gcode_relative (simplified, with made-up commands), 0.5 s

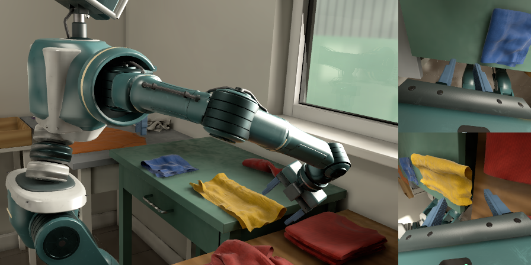R 387 -414 871, -5 66 -75, 24 -72 -65, 80. L 315 214 932, 0 0 -100, -7 -100 0, 38. Base. Camera -340 -1106 1291, 55 80 -24, 83 -56 4

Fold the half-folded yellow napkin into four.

T1 G91 G1 X-7.5 Y0.9 Z-18.9 A6.4 B7.8 C-10.3 S80.2
